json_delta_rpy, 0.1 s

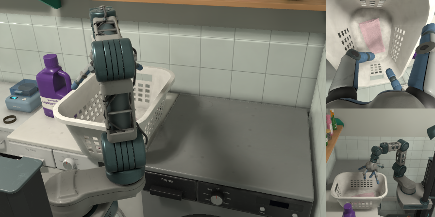R 467 52 279, 29 18 -94, 67 66 33, 51, tips 0 -35 157, 124 0 138, 0 35 158, -124 0 138. Camera -529 -492 811, 81 28 -51, 31 -95 -3

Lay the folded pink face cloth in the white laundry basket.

{"done": true}
